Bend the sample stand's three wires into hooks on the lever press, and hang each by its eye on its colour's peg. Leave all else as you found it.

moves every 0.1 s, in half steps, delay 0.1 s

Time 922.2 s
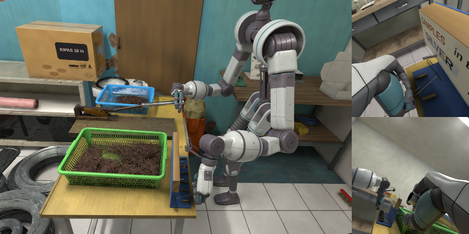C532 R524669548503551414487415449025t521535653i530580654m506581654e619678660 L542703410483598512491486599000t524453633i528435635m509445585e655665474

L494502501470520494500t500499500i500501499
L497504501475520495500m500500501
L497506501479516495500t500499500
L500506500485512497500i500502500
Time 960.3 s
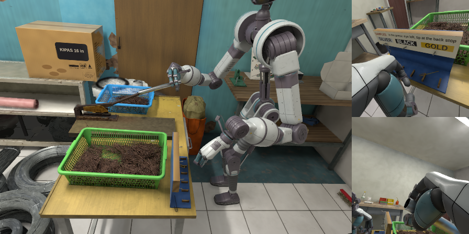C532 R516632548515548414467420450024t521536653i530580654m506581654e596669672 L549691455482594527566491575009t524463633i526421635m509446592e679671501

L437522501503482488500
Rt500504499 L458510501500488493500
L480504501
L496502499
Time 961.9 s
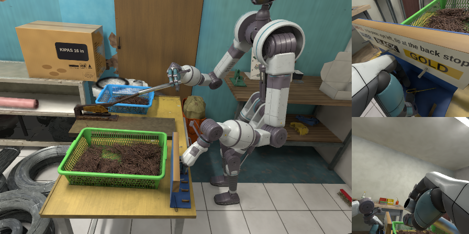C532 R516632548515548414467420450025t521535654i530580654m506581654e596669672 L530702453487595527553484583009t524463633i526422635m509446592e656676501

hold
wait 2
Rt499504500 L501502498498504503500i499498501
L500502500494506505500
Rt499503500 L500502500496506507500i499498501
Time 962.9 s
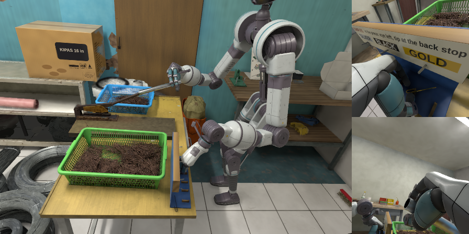C532 R516632548515548414467420450025t521535653i530580654m506581654e596669672 L530702453484596525557488581010t525463633i526420635m509446592e659676501

Lt499497500i500503500
L500502500t500496500i501505500
Rt501504499 Li501505500
Lt500497500i501505500
Lt499498500i500505500
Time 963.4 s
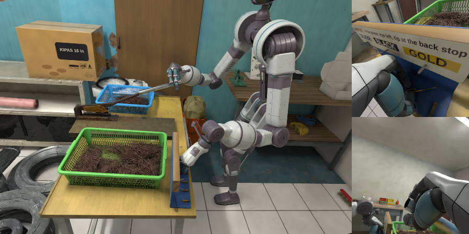C532 R516632548515548414467420450024t521535653i530580654m506581654e596669672 L530702453484596525557488581003t525459633i527425636m509446592e659676501

Lt499497500i500505500
Lt499497500i500505500
Lt500496500i501505500
Lt500496500i501504500
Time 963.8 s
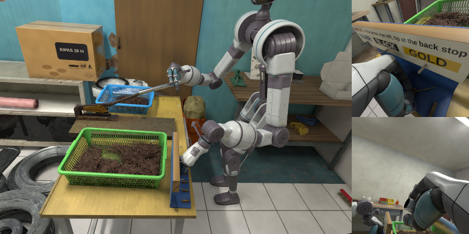C532 R516632548515548414467420450025t522535653i530580654m506581654e596669672 L530702453484596525557488581000t524456633i527431636m509446592e659676501

L500502500t500500499i500502499
Rt500505499 Lt500499498i500503497m500500498
Lm500501496
Lt500499500i500502499
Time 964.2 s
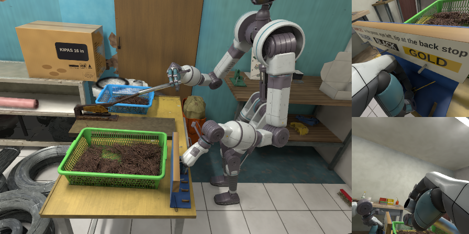C532 R516632548515548414467420450024t522535653i530580654m506581654e596669672 L530702453484596525557488581000t524456632i527432636m509446591e659676501

Lm500500496
Rt500505500
Lm500499497
hold
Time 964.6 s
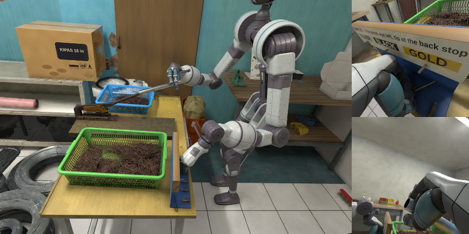C532 R516632548515548414467420450025t521535653i530580654m506581654e596669672 L530702453484596525557488581000t524456633i527432636m509446586e659676501

hold
hold
Rt500505499
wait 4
L502494501
L504486501
L512478503
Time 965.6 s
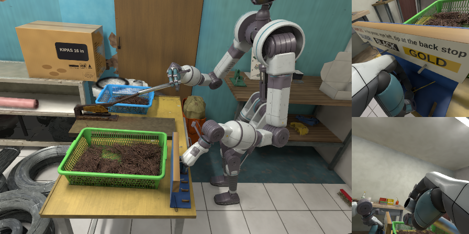C532 R516632548515548414467420450024t522536653i530580654m506581654e596669672 L531702453484596525557488581000t524456633i527432636m509445585e659676501

L525474505t500498499i500503498
L542472506
Rt499504498 L553470504
L549474502
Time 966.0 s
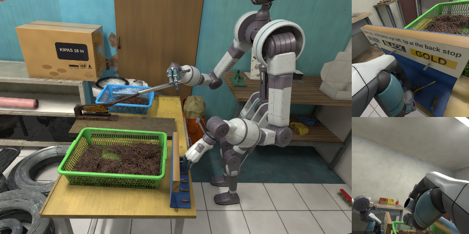C532 R516632548515548414467420450024t522536653i530580654m506581654e596669673 L537696454484596525557488581000t524456633i527433636m509445585e663675501

L539482500
L523492499
hold
Rt500504500
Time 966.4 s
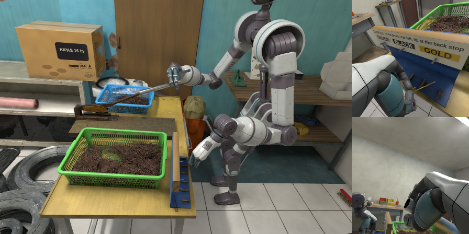C532 R516632548515548414467420450024t521536652i530580654m506581654e596669672 L544693454484596525557489581000t524456633i527433636m509445585e670674502

Rt501504500
hold
L507488500500504500500
L518468498502510504500
L532442495504516508500
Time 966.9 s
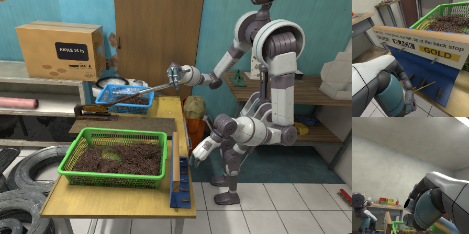C532 R516632548515548414467420450025t522535653i530580654m506581654e596669672 L544692454484596525558488581000t524456633i527433636m509445585e670674502

L546422493507522512500
L546408497509528511500
L535398505514530507500
L509394516517528500500t501497499
